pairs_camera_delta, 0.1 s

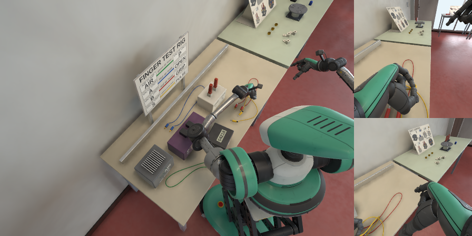R 675 -270 1246, -59 41 70, 20 -76 62, 72, tips 15 -12 123, 16 105 124, 6 44 74, -10 40 67, -22 39 60. L 481 -136 1321, 62 48 62, -12 84 -52, 0, tips 18 -38 107, 20 -51 108, 7 -45 63, -10 -43 55, -22 -42 51. Base. Camera 1185, -5 -53 -85

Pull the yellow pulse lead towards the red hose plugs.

R: position x=+0 y=+0 z=+0 rotation rx=+0.0 ry=-0.1 rz=+0.0 grip=-1 thumb thumb_x=+0 thumb_y=+0 thumb_z=+0 index index_x=+0 index_y=+0 index_z=+0 middle middle_x=+0 middle_y=+0 middle_z=+0 ring ring_x=+0 ring_y=+0 ring_z=+0 little little_x=+1 little_y=+0 little_z=+0 | L: position x=+17 y=+3 z=+44 rotation rx=+0.3 ry=-2.2 rz=-0.4 grip=+1 thumb thumb_x=+1 thumb_y=-11 thumb_z=-7 index index_x=+1 index_y=+9 index_z=-6 middle middle_x=+0 middle_y=+0 middle_z=+0 ring ring_x=+0 ring_y=+0 ring_z=+0 little little_x=+1 little_y=+0 little_z=+0 | base forward=+0 left=+0 turn_left=+0.0
